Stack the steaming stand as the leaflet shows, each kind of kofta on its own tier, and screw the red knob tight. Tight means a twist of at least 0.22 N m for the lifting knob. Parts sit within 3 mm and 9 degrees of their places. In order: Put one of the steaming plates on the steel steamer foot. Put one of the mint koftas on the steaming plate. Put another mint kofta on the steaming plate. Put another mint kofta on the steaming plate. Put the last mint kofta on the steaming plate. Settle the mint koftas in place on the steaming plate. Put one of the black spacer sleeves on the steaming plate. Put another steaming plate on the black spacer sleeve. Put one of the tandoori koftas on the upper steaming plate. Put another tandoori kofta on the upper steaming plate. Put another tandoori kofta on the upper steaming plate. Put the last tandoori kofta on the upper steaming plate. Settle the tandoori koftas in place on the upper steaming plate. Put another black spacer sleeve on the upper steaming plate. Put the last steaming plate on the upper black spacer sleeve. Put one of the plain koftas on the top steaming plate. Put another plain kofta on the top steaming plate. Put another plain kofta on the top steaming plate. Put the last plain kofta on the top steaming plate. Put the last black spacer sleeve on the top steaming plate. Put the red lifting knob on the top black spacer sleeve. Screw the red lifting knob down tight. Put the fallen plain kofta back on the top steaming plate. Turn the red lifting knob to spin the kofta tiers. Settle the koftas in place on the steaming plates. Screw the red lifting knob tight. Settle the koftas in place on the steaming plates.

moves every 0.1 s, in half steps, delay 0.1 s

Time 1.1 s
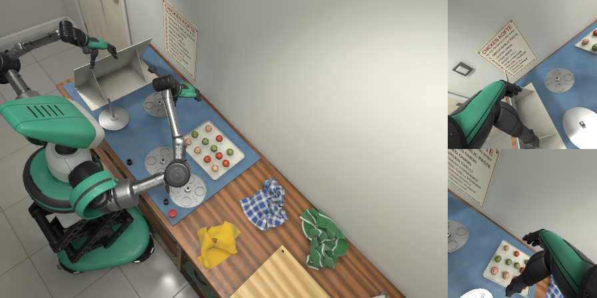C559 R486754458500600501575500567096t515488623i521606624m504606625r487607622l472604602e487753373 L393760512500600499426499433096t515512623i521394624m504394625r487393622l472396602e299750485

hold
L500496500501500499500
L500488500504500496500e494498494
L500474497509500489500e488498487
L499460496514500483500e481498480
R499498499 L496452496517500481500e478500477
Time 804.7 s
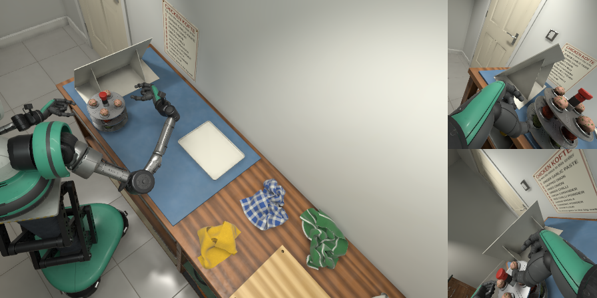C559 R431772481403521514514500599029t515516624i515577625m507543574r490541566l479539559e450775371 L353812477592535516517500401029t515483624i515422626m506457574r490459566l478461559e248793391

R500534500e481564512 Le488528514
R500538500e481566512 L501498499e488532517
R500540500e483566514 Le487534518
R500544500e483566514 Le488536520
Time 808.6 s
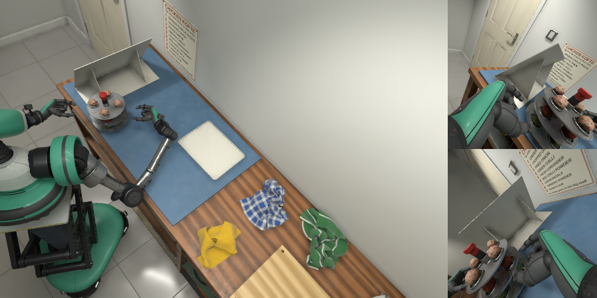C559 R429807478403520514514502599029t515516624i515577625m507543574r490541566l479539559e434828378 L352811477592535516517500402029t515483624i515422626m506457574r490459566l478461559e241822407

hold
R500502500
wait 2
R501490499e491500508 L501490499e524522479
R501472499e484494518 L501472499e556538452
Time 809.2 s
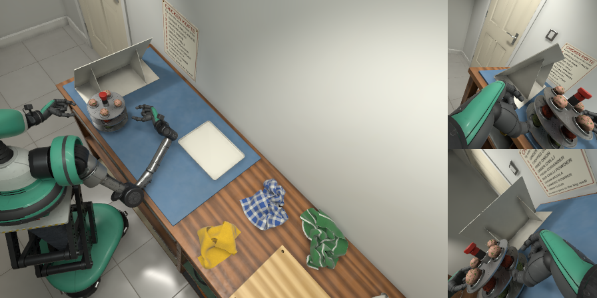C559 R429807478403520513514502599029t515516624i515577625m507543574r490541566l479539559e434828378 L353811477592535516517500402029t515483624i515422626m506457574r490459566l478461559e241822407

R501456499e480480522 L501456499503500500500e578532437
R501454499e483470517 L500454500e579514435
R500462500e486468514 L499464499500500500500e576504441
R499478501e487480512 L499482501e572510448
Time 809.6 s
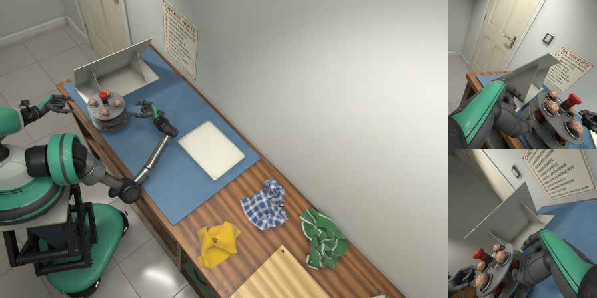C559 R429798478403520514514502599029t515516624i515577625m507543574r490541566l479539559e431825382 L353802477592535516517501401029t515483624i515422626m506457574r490459566l478461559e254827397

R499496501e489496508 Le555516464
R500504503
hold
hold
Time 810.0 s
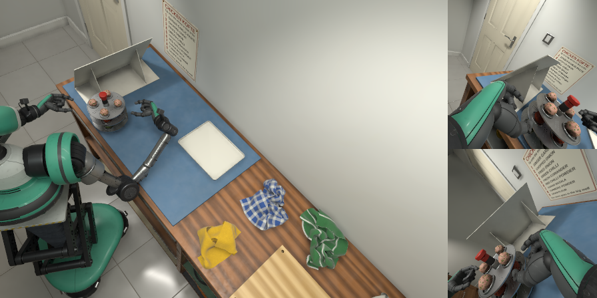C559 R429797478403520513514503599029t515516624i515577625m507543574r490541566l479539559e429822384 L353802477592535516517500401029t515483624i515422626m506457574r490459566l478461559e265829389

L499498499
hold
Re522484476
Re541466456
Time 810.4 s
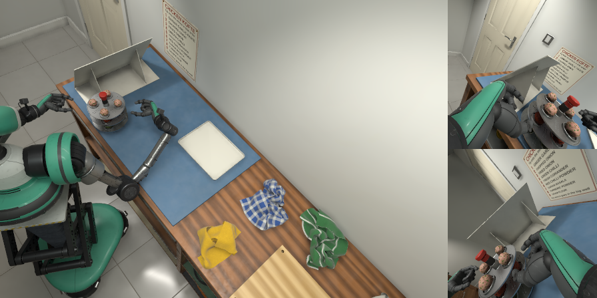C559 R429797478403520513514502599029t515516624i515577625m507543574r490541566l479539559e429822384 L353801477592535516517500401029t515483624i515422626m506457574r490459566l478461559e264829389

Re551452449
Re548448452
R499502499e546444456
Re543442461
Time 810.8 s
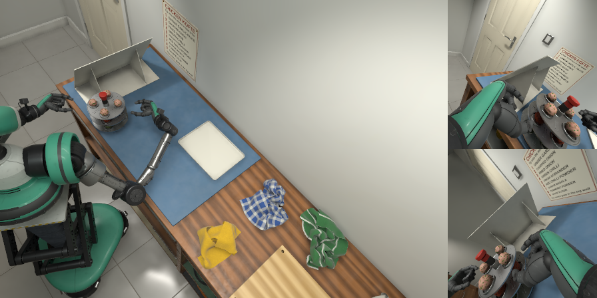C559 R429797478403521513514502599029t515516624i515577625m507543574r490541566l479539559e438814375 L353801477592535516517500401029t515483624i515422626m506457574r490459566l478461559e264829389

Re542440468
Re539438474
Re533442477
hold
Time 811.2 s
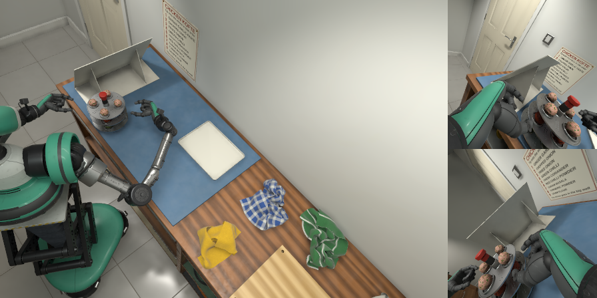C559 R429797478403521513514502599029t515516624i515577625m507543574r490541566l479539559e447802368 L353802477592535516517500401029t515483624i515422626m506457574r490459566l478461559e264829389

Re509484495 L500500500
hold
hold
R500502500
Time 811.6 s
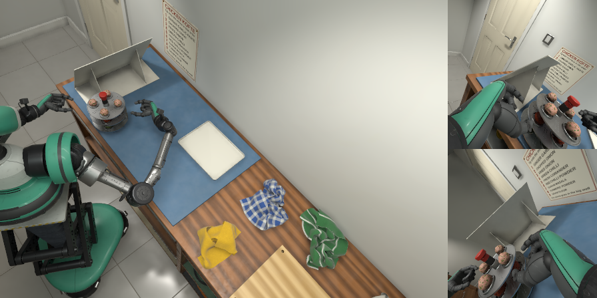C559 R429797478403521513514502599029t515516624i515577625m507543574r490541566l479539559e449797367 L353802477592535516517500401029t515483624i515422626m506457574r490459566l478461559e264829389

R498518507501498499500
R497534514500496497500
R487550521502494496500
R480556522503494494500
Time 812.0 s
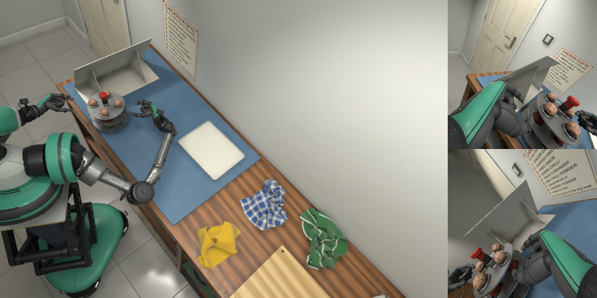C559 R428802480403522512512502599029t515516624i515577625m507543574r490541566l479539559e449798369 L353801477592535516517500401029t515483624i515422626m506457574r490459566l478461559e264829389

R471550519502494496500
R470536512e500504511
R477518505
hold
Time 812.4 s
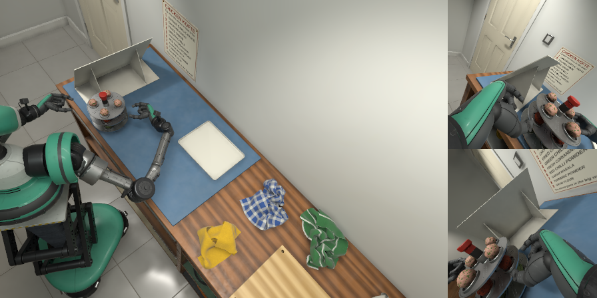C559 R423811483403523508509501600029t515516624i515577625m507543574r490541566l479539559e449800373 L353801477592535516517500401029t515483624i515422626m506457574r490459566l478461559e264829389

hold
hold
hold
R487500498501504499500
R476500498502508496500
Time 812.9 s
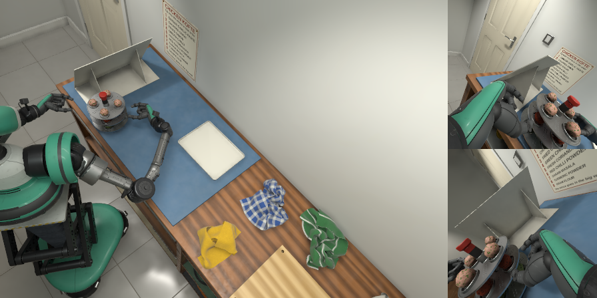C559 R422811483403524509509501600029t515516624i515577625m507543574r490541566l479539559e449800373 L353802477592535516517500401029t515483624i515422626m506457574r490459566l478461559e264829389

R468500498502508496500
R469500499500508497500
R467502501
R469502502500504500500
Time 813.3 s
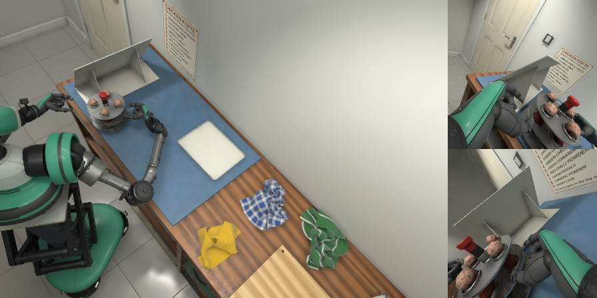C559 R417811483404526514514500599029t515516624i515577625m507543574r490541566l479539559e448800369 L353801477592535516517500401029t515483624i515422626m506457574r490459566l478461559e264829389

R469500502
R469498502500502500500e503494497
R470500504e506492500
R473498504
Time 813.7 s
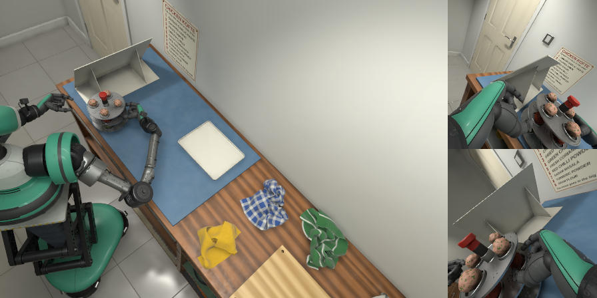C559 R411812484405526516516500599029t515516624i515577625m507543574r490541566l479539559e447800368 L353802477592535516517500401029t515483624i515422626m506457574r490459566l478461559e264829389

R483500502
hold
hold
hold
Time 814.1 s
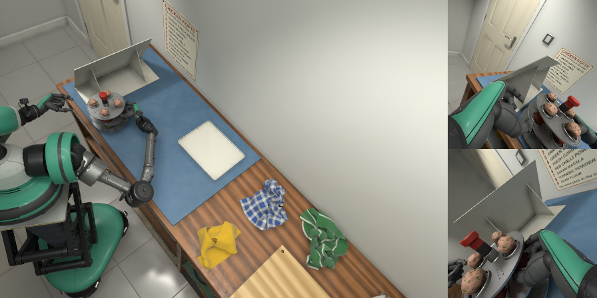C559 R407812484405526516516500599029t515516624i515577625m507543574r490541566l479539559e448800368 L353801477592535516517500401029t515483624i515422626m506457574r490459566l478461559e264829389

hold
R499500501
R497500500
R497498500
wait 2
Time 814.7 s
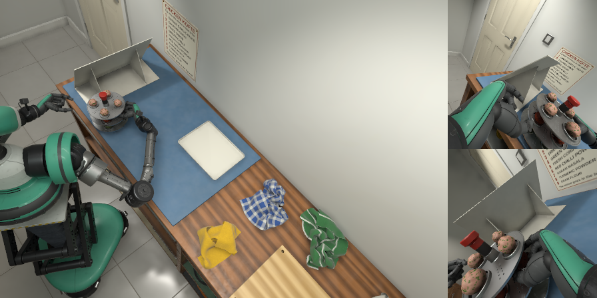C559 R407812484405526516516500599029t515516624i515577625m507543574r490541566l479539559e448800369 L353801477592535516517500401029t515483624i515422626m506457574r490459566l478461559e264829389

Rt500503500i500498500
Rt500505500i500495500
hold
Rt500504500i500496500
Rt500504500i500496500
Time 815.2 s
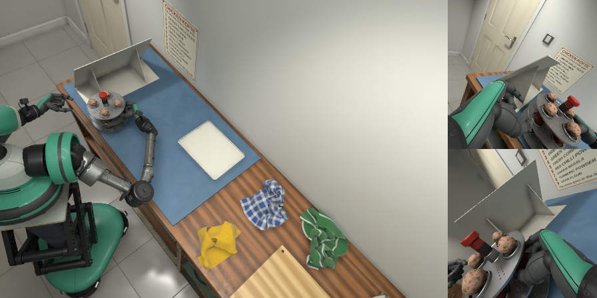C559 R407811484405526516516500599023t515520624i515573625m507543574r490541566l479539559e448800369 L353801477592535516517500401029t515483624i515422626m506457574r490459566l478461559e264829389

Rt500504500i500496500
Rt500504500i500496500
Rt500501500i500498500
Rm500500499r500500499l500500499
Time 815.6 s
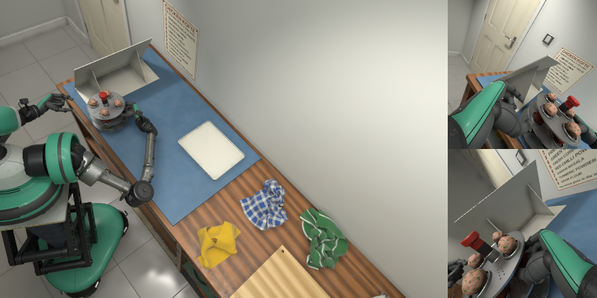C559 R407811484405526516516500599019t515523625i515570626m507543574r490541566l479539559e448800369 L353801477592535516517500401029t515483624i515422626m506457574r490459566l478461559e264829389

Rm500500498
Rt500504499i500497499r500500498l500500498
hold
hold
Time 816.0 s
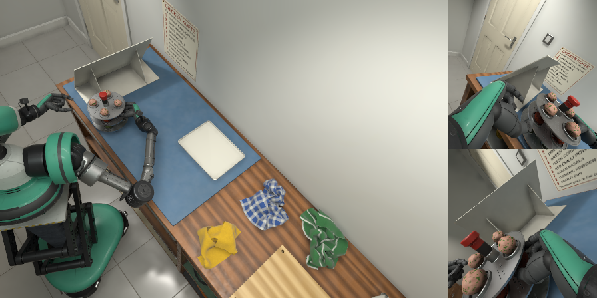C559 R407811484405526516516500599019t515523624i515570625m507543572r490541564l478539558e448800369 L353801477592535516517500401029t515483624i515422626m506457574r490459566l478461559e264829389

Rt500503500
hold
hold
hold
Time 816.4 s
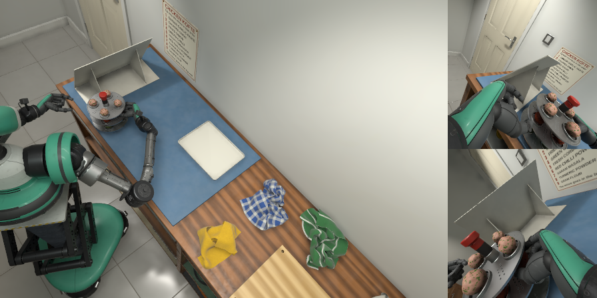C559 R407811484405526516516500599019t515523625i515570625m507543572r490540563l478539557e448800369 L353801477592535516517500401029t515483624i515422626m506457574r490459566l478461559e264829389

R501500501
hold
R503500500
R503500500
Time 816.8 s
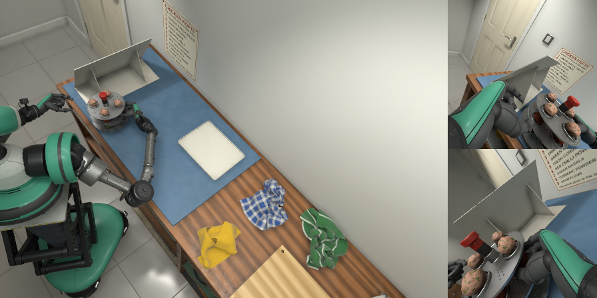C559 R407811485405526516516500599019t515523625i515570625m507543572r490540563l478539557e448800369 L353801477592535516517500401029t515483624i515422626m506457574r490459566l478461559e264829389

R504500502
hold
hold
hold
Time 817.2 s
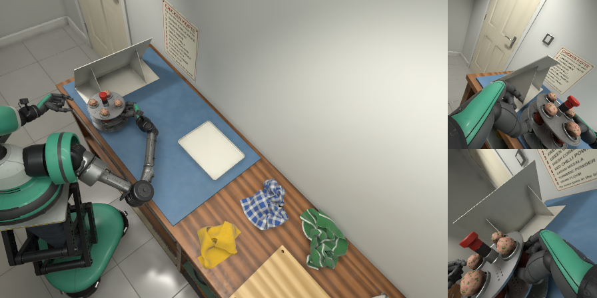C559 R407812485405526516516500599019t515523625i515570625m507543572r490540563l478539557e448800369 L353801477592535516517500401029t515483624i515422626m506457574r490459566l478461559e264829389

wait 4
R500498500
hold
Rt499502499i500498500
Rt500501500i500499500
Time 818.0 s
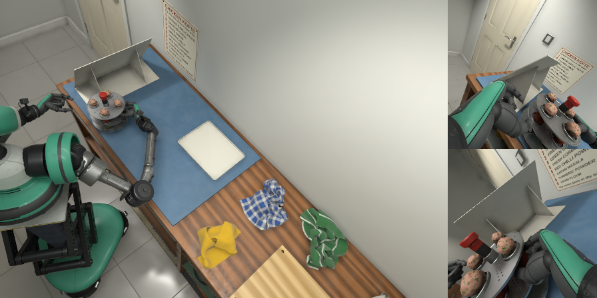C559 R407811485405526516516500599019t515523625i515570625m507543572r490540563l478539557e448800369 L353802477592535516517500401029t515483624i515422626m506457574r490459566l478461559e264829389

Rt500499500i500501500
Ri500501500
Rt501498500i500502500
Rt501497500i500503500
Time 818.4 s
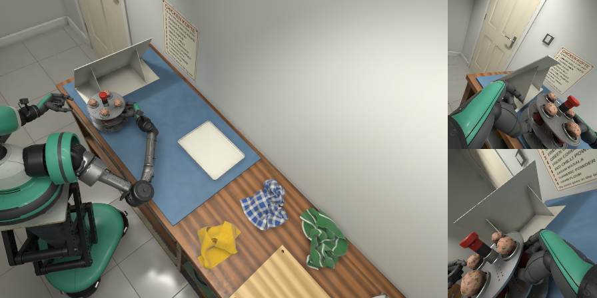C559 R407811485405526516516500599021t515522625i515571625m507543572r490540563l478539557e448800369 L353801477592535516517500401029t515483624i515422626m506457574r490459566l478461559e264829389

Rt500494500i500506500
Ri500504500m500500501r500500501l500500501
Rt500497500i500503500m500500502r500500502l500500502
hold
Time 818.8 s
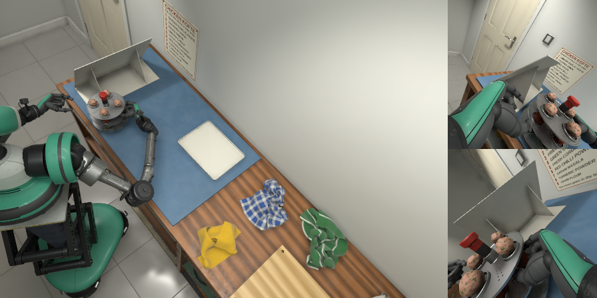C559 R407811485405526516516500599029t515516625i515576625m507543572r490540564l478539558e448800369 L353801477592535516517500401029t515483624i515422626m506457574r490459566l478461559e264829389

Rl501500501
Rr500500501
hold
hold
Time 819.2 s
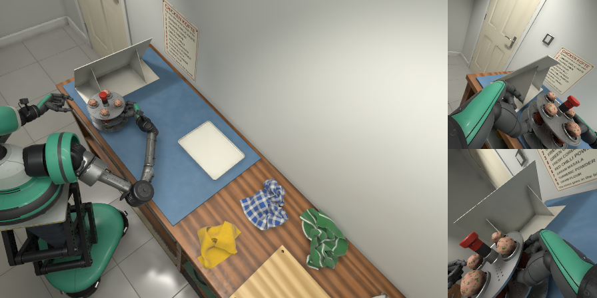C559 R407811485405526516516500599029t515516625i515577625m507543574r490540566l479539559e448800369 L353801477592535516517500401029t515483624i515422626m506457574r490459566l478461559e264829389

hold
hold
hold
R514500497
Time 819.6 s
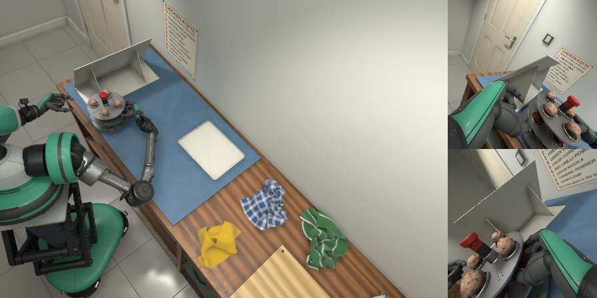C559 R407811485405526516516500599029t515516625i515577625m507543574r490540566l479539559e448800369 L353801477592535516517500401029t515483624i515422626m506457574r490459566l478461559e264829389

R531500495
R547500494
R552498494
R554498498
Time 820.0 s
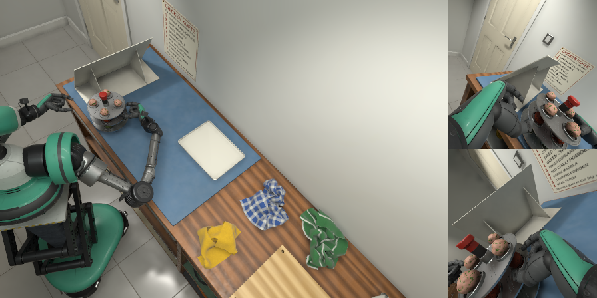C559 R414811484405526516517500599030t515516625i515577625m507543574r490540566l479539559e448800368 L353801477592535516517500401029t515483624i515422626m506457574r490459566l478461559e264829389

R549498505e505496514
R535502519500494503500e512496536
R518502533501488504500e513498554
R503504541501482507500e513500568
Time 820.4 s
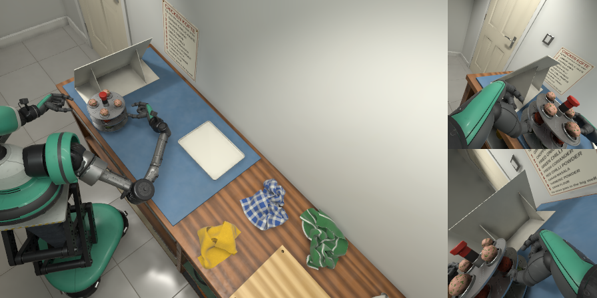C559 R423812486404525513514500599030t515516625i515577625m507543574r490540566l479539559e448800371 L353802477592535516517500401029t515483624i515422626m506457574r490459566l478461559e264829389

R493502542501482507500
R488502542500482508500
R485500542500482508500
R485502539500482508500
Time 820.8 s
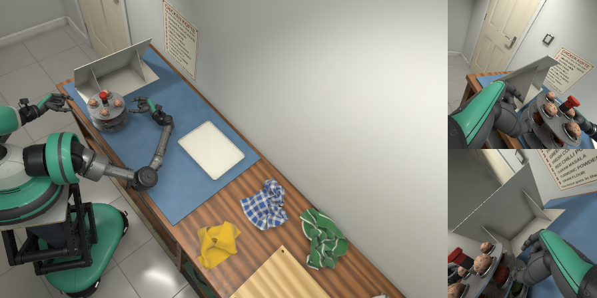C559 R421812494402519501501499600030t515516625i515577625m507543574r490540566l479539559e450800386 L353801477592535516517500401029t515483624i515422626m506457574r490459566l478461559e264829389

R485504539500484508500e483512572
R484502541498484507500e477514572
R481502541498482507500e476508576
R482504539498482507500
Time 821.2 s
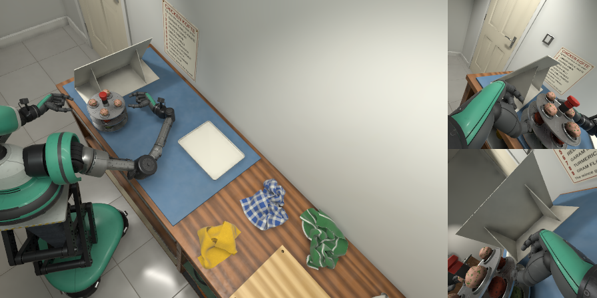C559 R418812502402513488488500599030t515516625i515577625m507543574r490540566l479539559e448802400 L353801477592535516517500401029t515483624i515422626m506457574r490459566l478461559e264829389

R482502539500482508500
R482500539498482507500
R482500539498484507500
R484502535497486506500
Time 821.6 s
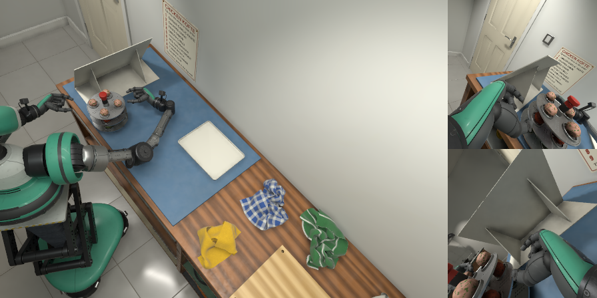C559 R414813509403507475475499597030t515516625i515577625m507543574r490540566l479539559e441802417 L353801477592535516517500401029t515483624i515422626m506457574r490459566l478461559e265829389

R485502528498488504500
R491498514500492503500
R496498504
hold
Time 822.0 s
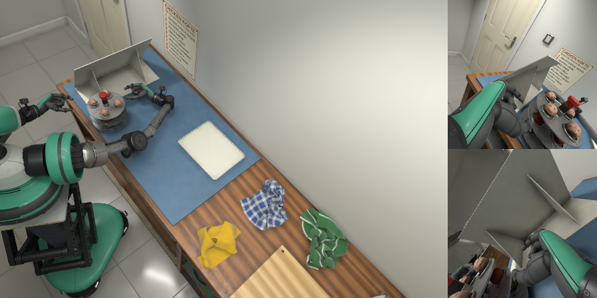C559 R412813513405504468468499595030t515516625i515577625m507543574r490540566l479539559e434799430 L353802477592535516517500401029t515483624i515422626m506457574r490459566l478461559e265829389

hold
hold
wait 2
R493496493500500497500
R482494484
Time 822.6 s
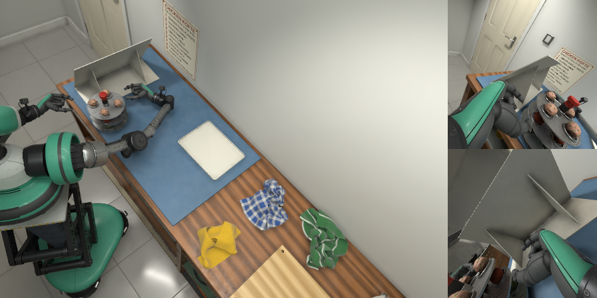C559 R412813513405504468468499595030t515516625i515577625m507543574r490540566l479539559e434799430 L353802477592535516517500401029t515483624i515422626m506457574r490459566l478461559e264829389

R474494478500500497500
R472494480501500499500
R472494482501500499500
R472496485501500499500
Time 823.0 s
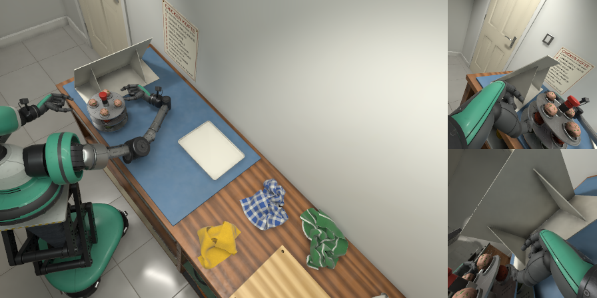C559 R407812510405506468468499595030t515516625i515577625m507543574r490540566l479539559e437802423 L353801477592535516517500401029t515483624i515422626m506457574r490459566l478461559e264829389

R472498485e513504473
R471498487
R472500488
R475498491
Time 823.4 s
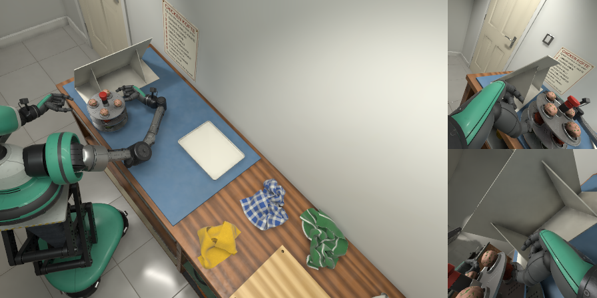C559 R402811507405507468468499595030t515516625i515577625m507543574r490540566l479539559e440803417 L353801477592535516517500401029t515483624i515422626m506457574r490459566l478461559e264829389

hold
R494500497499500499500
hold
hold
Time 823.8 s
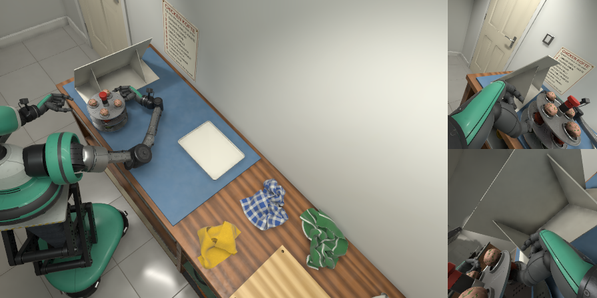C559 R398811506405507468468499595030t515516625i515577625m507543574r490540566l479539559e440804415 L353802477592535516517500401029t515483624i515422626m506457574r490459566l478461559e264829389

hold
R499498501
R497498500
R497498500
R497498500
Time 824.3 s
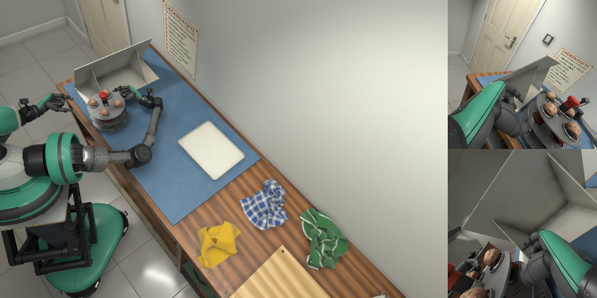C559 R398811506405507468468500595030t515516625i515577625m507543574r490540566l479539559e440804415 L353802477592535516517500401029t515483624i515422626m506457574r490459566l478461559e264829389

R497498500
R497500500
hold
R497500500
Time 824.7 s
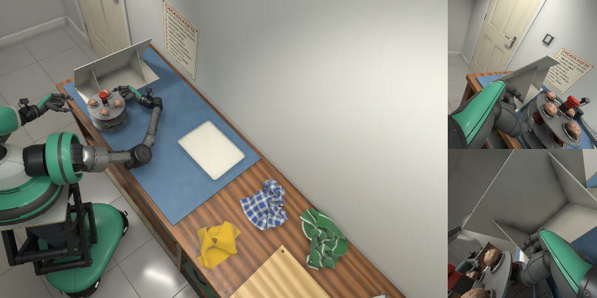C559 R398811506405507468468500595030t515516625i515577625m507543574r490540566l479539559e440804415 L353802477592535516517500401029t515483624i515422626m506457574r490459566l478461559e264829389

hold
hold
hold
R497498500
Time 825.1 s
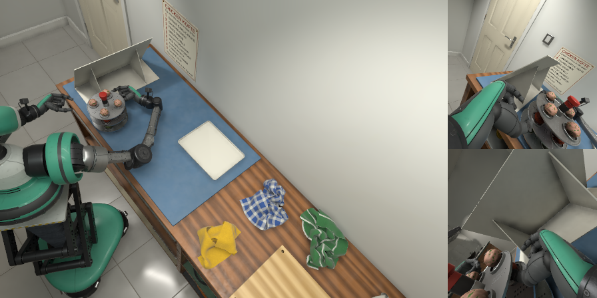C559 R397811506405507468468500595030t515516625i515577625m507543574r490540566l479539559e440804415 L353801477592535516517500401029t515483624i515422626m506457574r490459566l478461559e264829389

hold
R497500500
hold
hold
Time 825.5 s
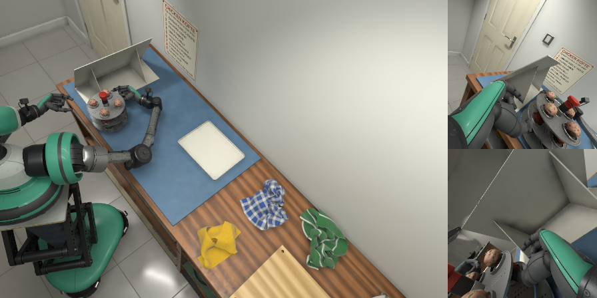C559 R397811506405507468468500595030t515516625i515577625m507543574r490540566l479539559e440804415 L353801477592535516517500401029t515483624i515422626m506457574r490459566l478461559e264829389

hold
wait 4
R510498502
R521500505
R531500509
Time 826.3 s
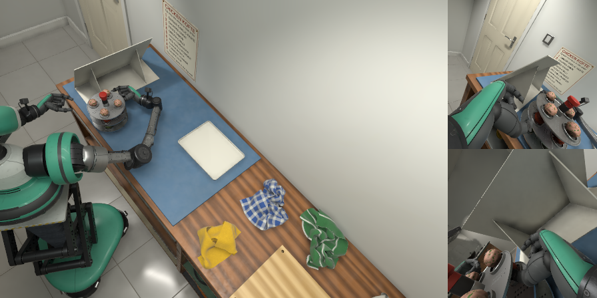C559 R397811506405507468468500595030t515516625i515577625m507543574r490540566l479539559e440804416 L353802477592535516517500401029t515483624i515422626m506457574r490459566l478461559e264829389

R532502511
R534502515500500503500
R532502516
R532504519500500503500
